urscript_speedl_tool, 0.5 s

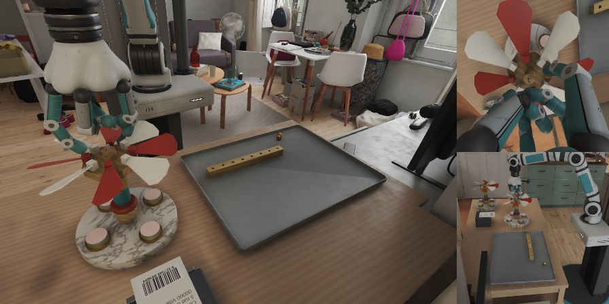R -190 206 337, 0 100 0, 73 0 -68, 25, tips 0 29 98, 38 -13 148, 5 -15 115, -4 -17 113, -37 -13 148. Base. Camera 431, 2 56 83, 100 -3 0

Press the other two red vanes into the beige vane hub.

speedl(in_tool([-0.020, -0.010, 0.000, -0.01, -0.01, 1.94]), a=5)
rq_move(205)
set_thumb([0.000, 0.000, 0.000])
set_index([-0.003, 0.001, -0.002])
set_middle([0.000, 0.000, 0.000])
set_ring([0.000, 0.000, 0.000])
set_little([0.000, 0.000, 0.000])
set_base([0.000, 0.000, 0.000])
